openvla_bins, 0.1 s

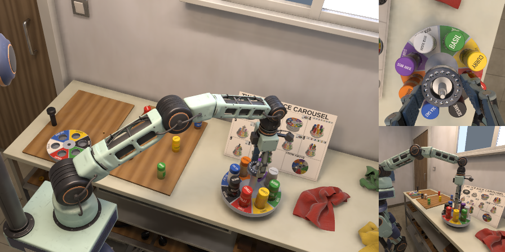R 259 148 1473, -6 73 68, 12 68 -72, 68. Base. Camera 1302, 6 -73 -68

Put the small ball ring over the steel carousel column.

128 129 128 128 128 128 115 128 128 128
